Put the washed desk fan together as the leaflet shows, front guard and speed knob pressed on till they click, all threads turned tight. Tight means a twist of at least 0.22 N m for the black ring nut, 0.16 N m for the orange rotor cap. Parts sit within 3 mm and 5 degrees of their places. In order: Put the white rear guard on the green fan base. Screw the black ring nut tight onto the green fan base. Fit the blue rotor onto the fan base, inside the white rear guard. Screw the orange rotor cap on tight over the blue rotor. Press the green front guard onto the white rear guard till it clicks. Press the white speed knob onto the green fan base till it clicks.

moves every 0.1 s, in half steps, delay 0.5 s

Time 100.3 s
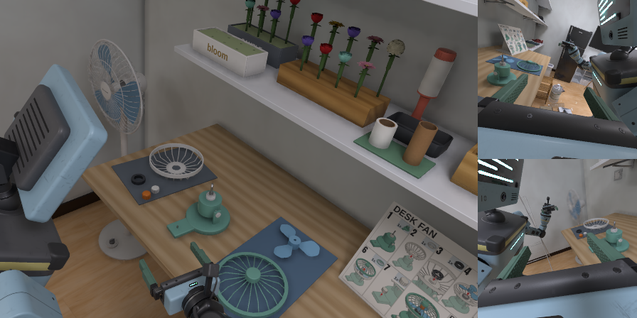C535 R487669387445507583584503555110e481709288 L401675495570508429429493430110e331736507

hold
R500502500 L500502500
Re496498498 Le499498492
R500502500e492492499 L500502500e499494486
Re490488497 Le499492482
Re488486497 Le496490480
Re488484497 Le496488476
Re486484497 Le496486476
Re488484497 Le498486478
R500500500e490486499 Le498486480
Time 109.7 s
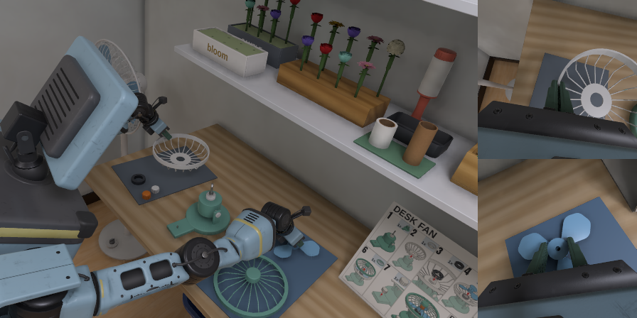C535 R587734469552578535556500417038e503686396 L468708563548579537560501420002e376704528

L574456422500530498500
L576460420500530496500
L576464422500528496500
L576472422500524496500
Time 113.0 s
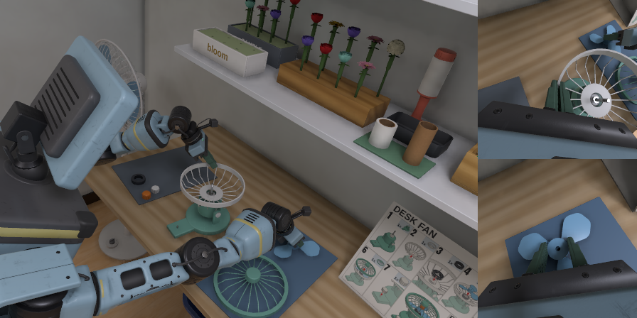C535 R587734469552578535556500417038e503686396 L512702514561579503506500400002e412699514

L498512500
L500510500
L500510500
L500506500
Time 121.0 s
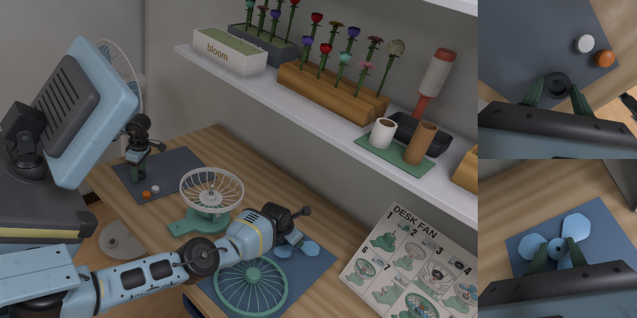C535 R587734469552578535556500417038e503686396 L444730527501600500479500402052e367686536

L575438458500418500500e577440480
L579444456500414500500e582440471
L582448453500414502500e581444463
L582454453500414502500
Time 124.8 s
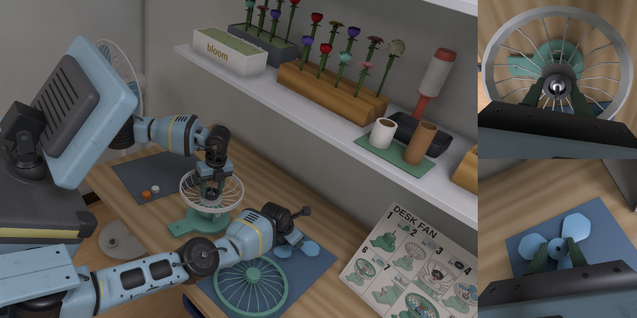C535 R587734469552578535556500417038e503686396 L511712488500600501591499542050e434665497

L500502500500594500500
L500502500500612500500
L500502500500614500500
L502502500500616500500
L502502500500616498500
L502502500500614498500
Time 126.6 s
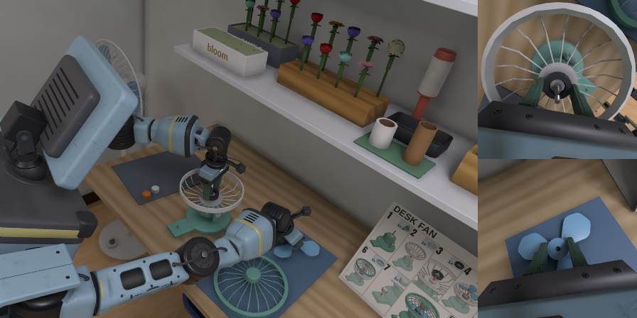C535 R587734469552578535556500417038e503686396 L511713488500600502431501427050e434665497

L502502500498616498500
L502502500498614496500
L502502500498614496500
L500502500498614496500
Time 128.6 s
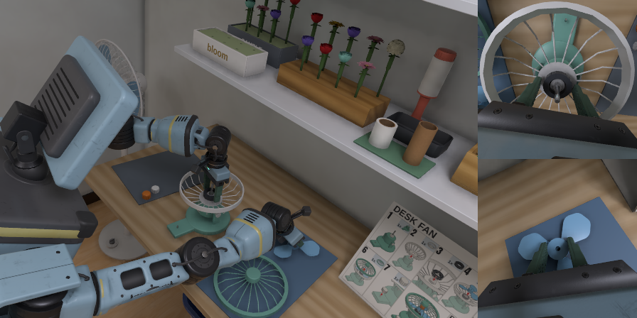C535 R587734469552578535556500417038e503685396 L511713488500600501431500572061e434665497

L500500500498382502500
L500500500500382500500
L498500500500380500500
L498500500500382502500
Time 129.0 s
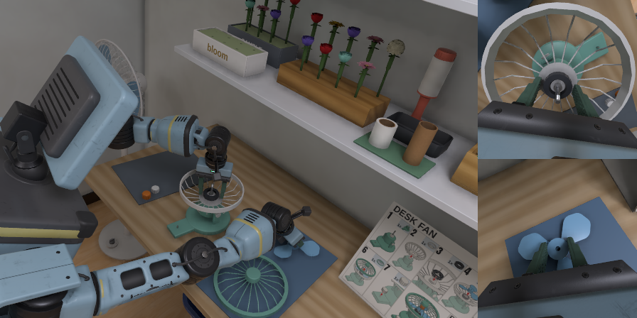C535 R587734469552578535556500417038e503685396 L511713488501600502400501494061e434665498

L500500500500382502500
L500500500500382502500
L500500500500382500500
L500500500500382500500
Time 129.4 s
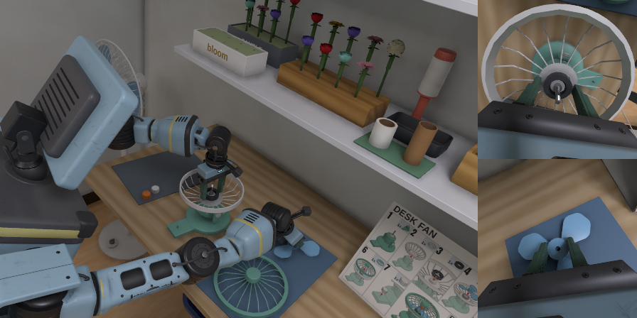C535 R587734469552578535556500417038e503685396 L511713488501600501441502419061e434665497

L500500500500382502500
L500500500500382502500
L500500498500382500500
L500500500500380500500
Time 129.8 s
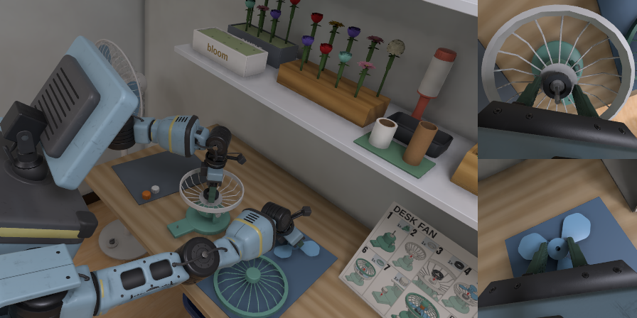C535 R587734469552578535556500417038e503685396 L511713488500600501524501403061e434665497

L498500500498380502500
L500500500498382502500
L500500500500382502500
L500500500500382502500
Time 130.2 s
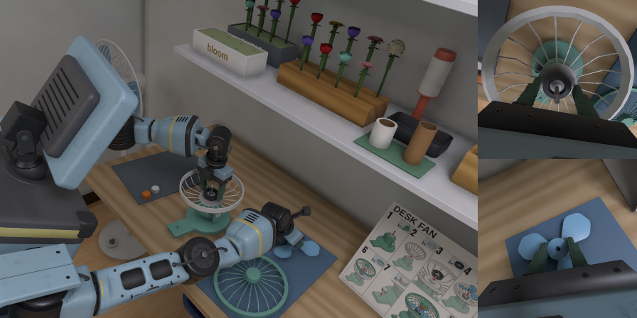C535 R587734469552578535556500417038e503685396 L511713488499600501590501456061e434666497

L500500500500388500500
L500500500500430500500
L500500500500474500500
hold
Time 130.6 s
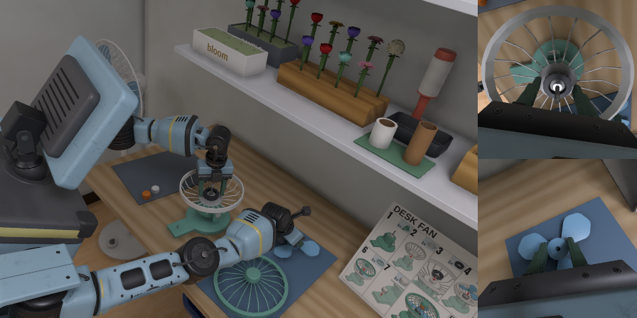C535 R587734469552578535556500417038e503685396 L511713488500600500591500541061e434666497

hold
hold
L500502500500502500460
L500504498500502500460
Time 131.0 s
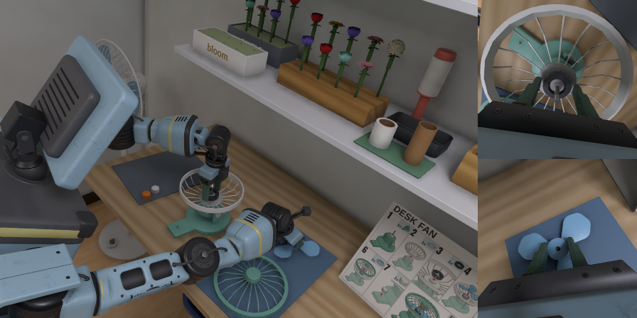C535 R587734469552578535556500417038e503685396 L511713488500600500549500587061e434666497

L500502498500502500460
L500502500500510500490
L500504500500550500490
L500504500500590500490
L500504500500612498500
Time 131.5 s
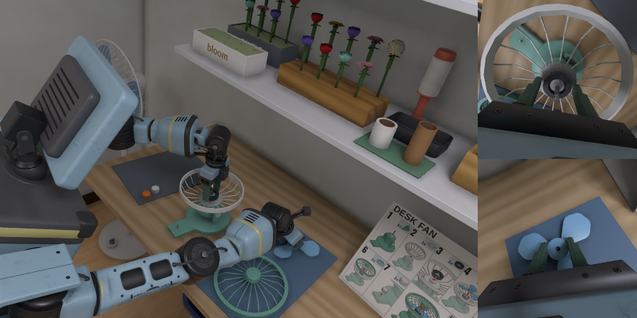C535 R587734469552578535556500417038e503685396 L511713488500600500549500587051e434666497

L500504500500618498500
L500504500502620498500
L500504500502620496500
L500504500500622496500
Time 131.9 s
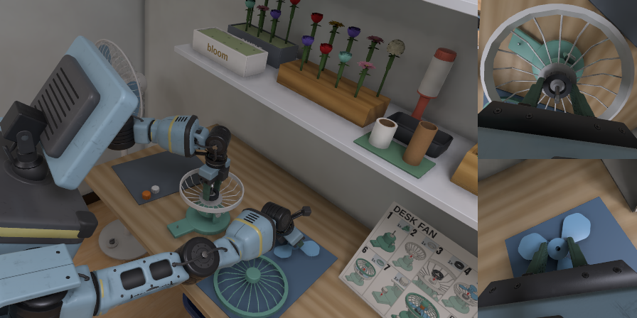C535 R587734469552578535556500417038e503685396 L511713488500600500568500573051e434666497

L502504500500620496500
L502504500500620494500
L502504500498620494500
L502504500498622496500
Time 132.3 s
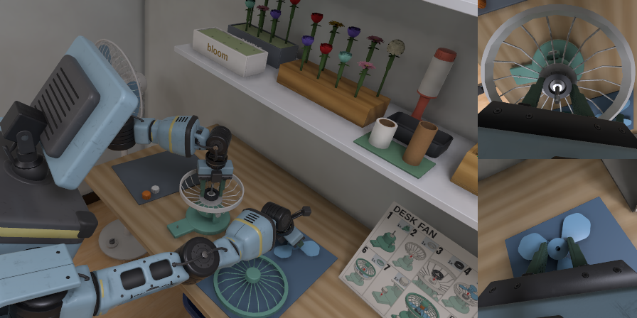C535 R587734469552578535556500417038e503685396 L511713488499600500600501496051e434666497

L502504500496622496500
L502504498496620496500
L502504498496620496500
L502504498496620498500
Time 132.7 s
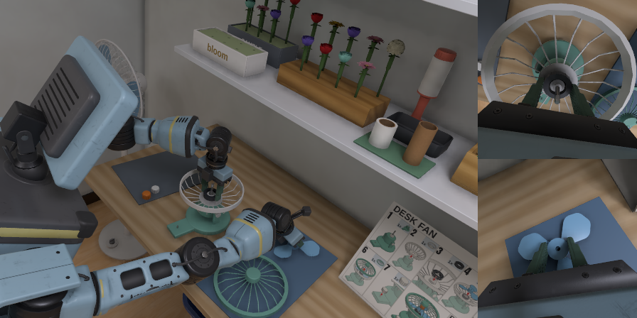C535 R587734469552578535556500417038e503686396 L510713488499600502561502421051e434666497

L502504498496620498500
L502504498498620498500
L502504498498622500500
L502504498498620500500
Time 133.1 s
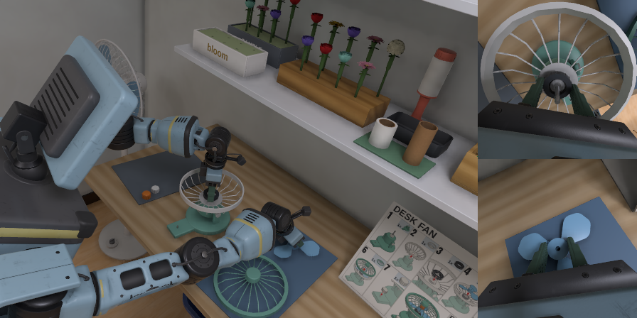C535 R587734469552578535556500417038e503686396 L510713488500600502478502402051e434666498

L502504498498620498500
L502504496498620498500
L500504496500622498500
L500504496500620498500
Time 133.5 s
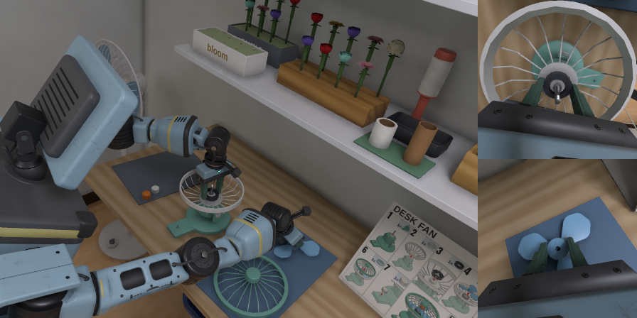C535 R587734469552578535556500417038e503685396 L511713488501600501411501455051e433666498

L500504498500620498500
L500504498498620498500
L500504498498612498500
L500504498498572498500
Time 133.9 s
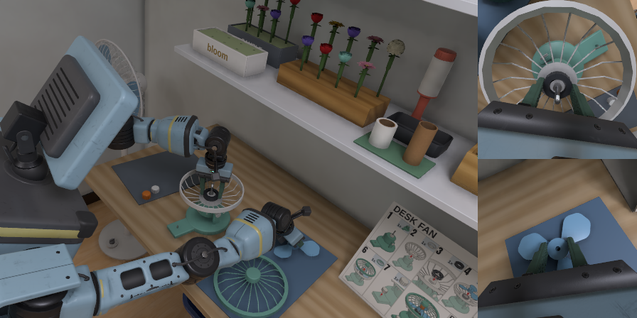C535 R587734469552578535556500417038e503685396 L511713488500600500404500529051e434666498

L500504498498528498500
hold
hold
L500500500500500500500
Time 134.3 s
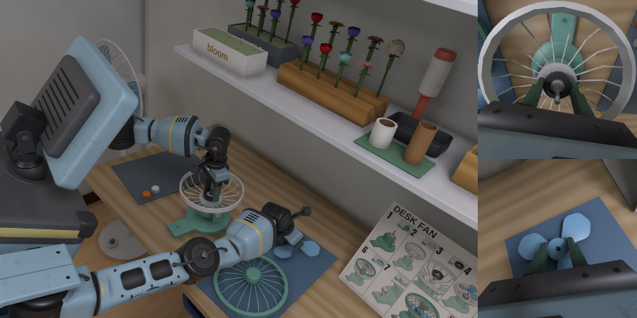C535 R587734469552578535556500417038e503685396 L511713488500600501471499596051e434666497

hold
hold
hold
L500502500498498500511
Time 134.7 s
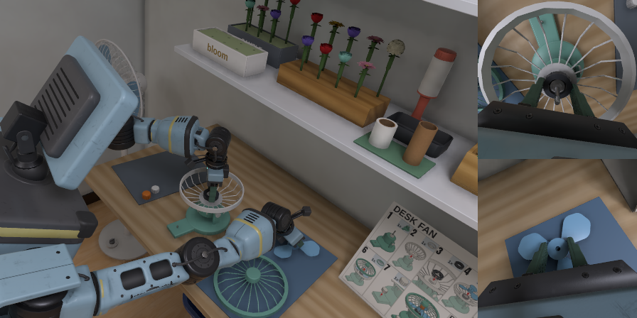C535 R587734469552578535556500417038e503685396 L511713488500600501492499600051e434666497

L500502498498488500500
L500500498498450500500
L500498500500408500500
L500498502500386502500
L500498500500382502500
L500500498500380502500
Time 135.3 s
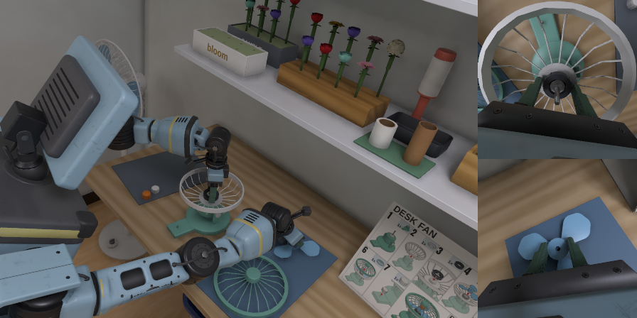C535 R587734469552578535556500417038e503685396 L511714488500600500490500600062e434666497

L500500500500382500500
L500500500498382500500
L500500500498380502500
L500500500498382502500
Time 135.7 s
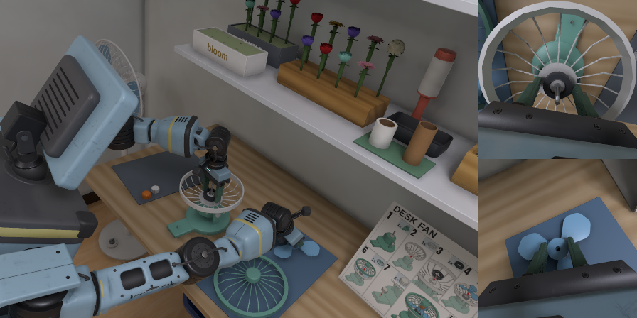C535 R587734469552578535556500417038e503685396 L511713488500600500423500564062e434666497

L500500500500382502500
L498500502500382502500
L500502500500382502500
L500500500500382502500
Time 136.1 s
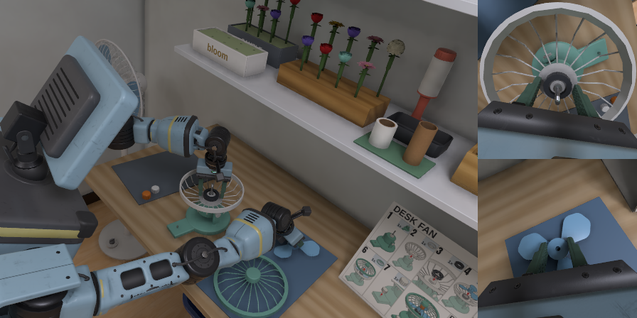C535 R587734469552578535556500417038e503685396 L511713488501600500402501482062e434666498

L500500498500382502500
L500500500500382502500
L500500500500382502500
L500500500500382500500
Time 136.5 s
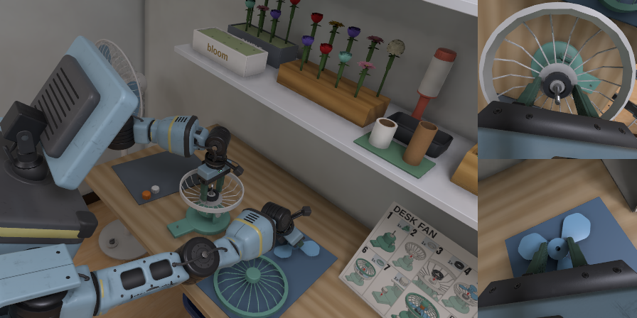C535 R587734469552578535556500417038e503685396 L511713488500600500450501413062e434666498

L500500500500380500500
L498500500498382502500
L500500500498382502500
L500500500500382502500
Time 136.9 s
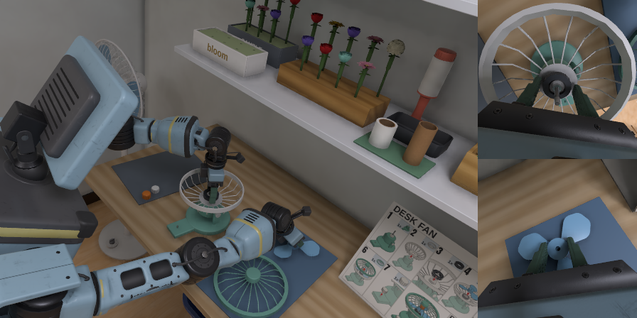C535 R587734469552578535556500417038e503685396 L511713488500600501534501406062e434666497

L500500500500382502500
L500500500500380502500
L500500500500382502500
L500500500498382502500
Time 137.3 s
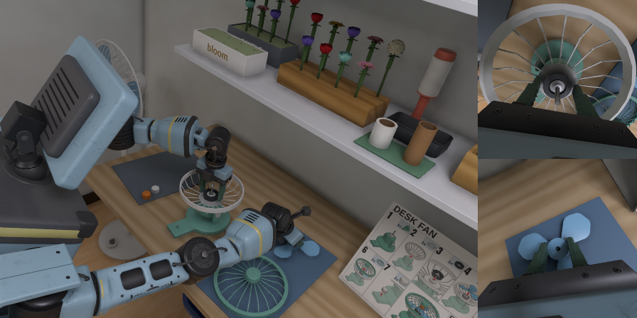C535 R587734469552578535556500417038e503685396 L511713488500600500594500467062e434666497

L500500500498390502500
L500500500500430500500
L500500500500474500500
hold
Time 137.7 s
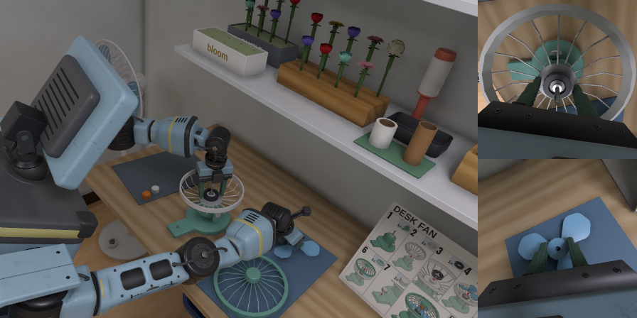C535 R587734469552578535556500417038e503685396 L511713488500600501586500551062e434666497

hold
hold
L500500500500502500460
L498500500500502500460
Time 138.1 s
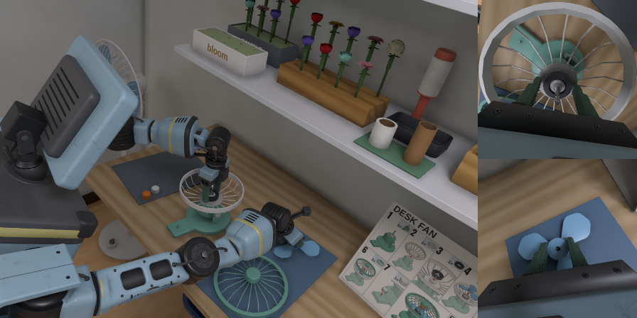C535 R587734469552578535556500417038e503685396 L511713488501600500549500587062e434667497

L498500500500502500460
L500502500500510500490
L500502500502548500490
L500502500502590498490
L500502500500612498500
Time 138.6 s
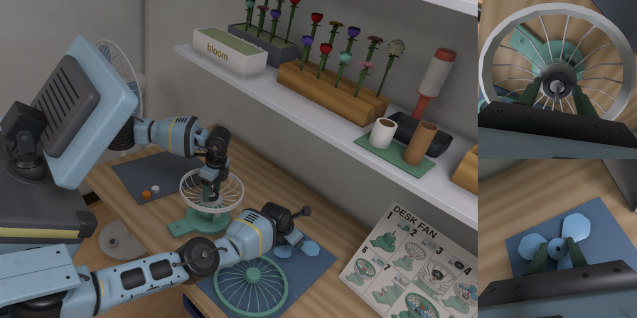C535 R587734469552578535556500417038e503685396 L511713488500600500549500587051e434667497

L500502500500618496500
L500502500500620496500
L500502500502618496500
L500502500500620494500
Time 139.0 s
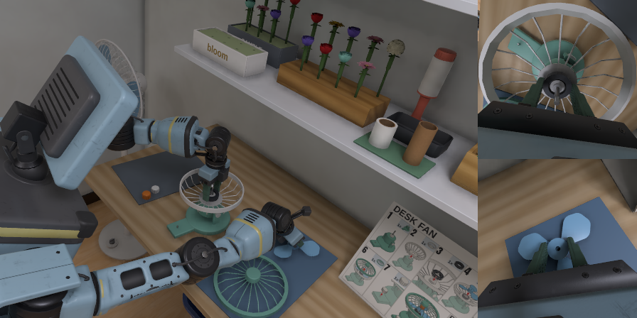C535 R587734469552578535556500417038e503685396 L511714488500600500568500573051e434667497

L500502500500620494500
L500502500498620494500
L502502500498620494500
L502502500498618494500
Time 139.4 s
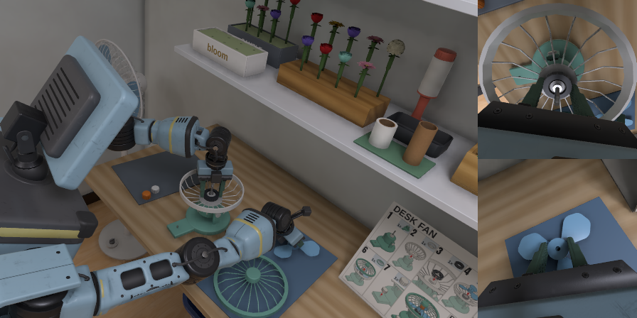C535 R587734469552578535556500417038e503685396 L511714488499600500600501495051e434666497

L502502500496618494500
L500502500496618496500
L500502500496618496500
L500502500496620498500
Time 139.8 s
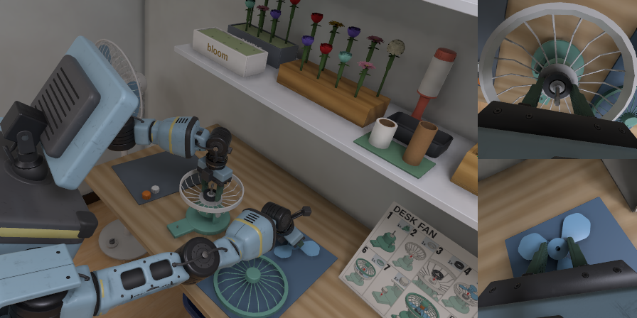C535 R587734469552578535556500417038e503686396 L510714488499600501560502420051e434666497

L500502500496620498500
L500502500496618500500
L500502500498618500500
L500502500498618500500
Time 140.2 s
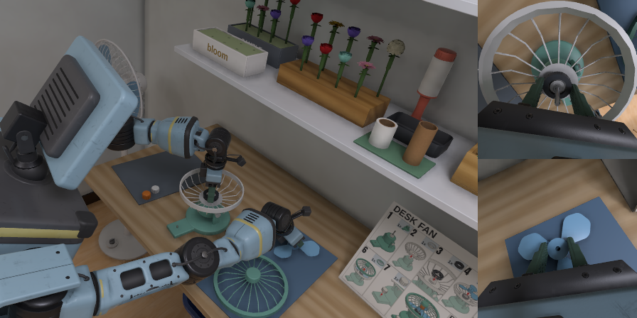C535 R587734469552578535556500417038e503685396 L510714488500600502478502403051e434666498

L500502500498620500500
L500502500498620498500
L500502500500618498500
L500502500500618498500
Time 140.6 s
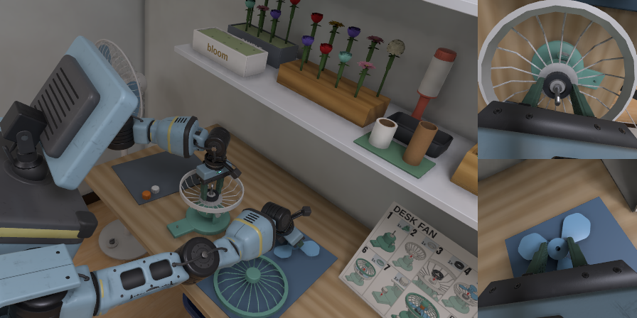C535 R587734469552578535556500417038e503685396 L511714488501600501411501455051e433666498

L500502500500620496500
L500502500500620496500
L500502500498612496500
L500502500498572496500
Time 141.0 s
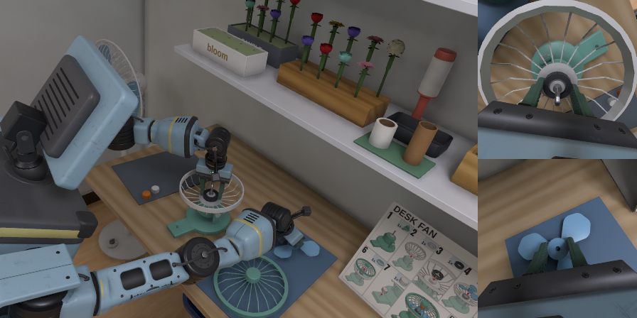C535 R587734469552578535556500417038e503685396 L511714488500600500408500540051e434666497

hold
hold
hold
L500502500498498500511
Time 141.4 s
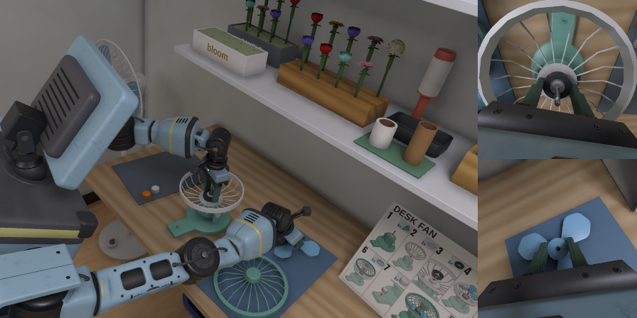C535 R587734469552578535556500417038e503685396 L511714488499600501471499596051e434666497

L500500500498488500500
L500498500498448500500
L500496500498406500500
L500496500498386500500
